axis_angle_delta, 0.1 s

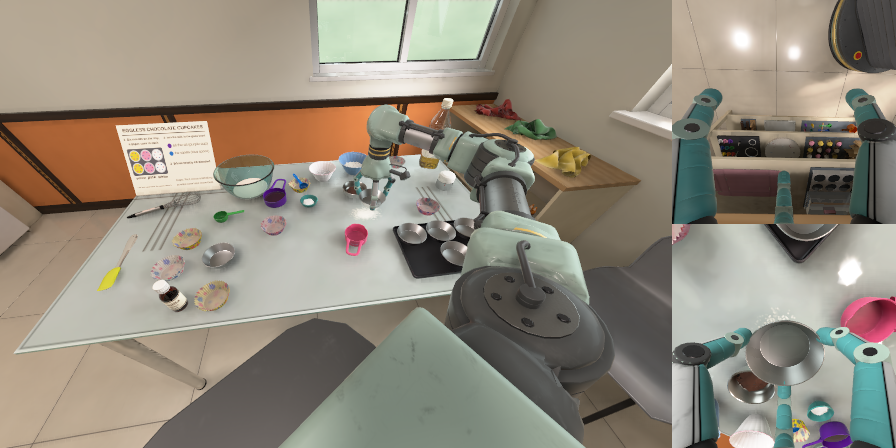R 465 -529 80, 0 -1 -100, 28 96 0, 81, tips 0 -49 146, 42 24 147, -42 25 147. L 68 622 140, 0 0 -100, -1 -100 0, 142, tips 0 82 147, 71 -41 147, -71 -41 147. Base. Head -40 45. Camera 85 -52 546, 54 -46 -70, -64 -77 0

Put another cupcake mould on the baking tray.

right position: -5.6 -2.1 0.7; rotation: 0.49 0.84 -0.23 0.2; gripper: 6.6; thumb: 0.0 0.1 0.0; index: -0.2 -0.1 0.0; middle: 0.2 -0.1 0.0
left position: 0.0 0.0 0.0; rotation: 0.50 -0.87 -0.02 0.1
base: 0.0 0.0 0.0
head: 0.1 0.0
